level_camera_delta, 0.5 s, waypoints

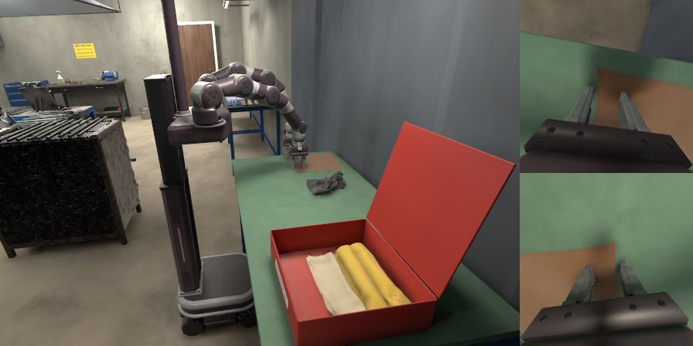R 184 617 1485, -1 100 0, -99 -1 -12, 46. L 163 617 1652, -2 100 0, 99 2 13, 46. Base. Camera 631, -2 40 92, 100 4 0

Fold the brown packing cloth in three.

R499505499500500500501 L499504499500500500501 B500500500
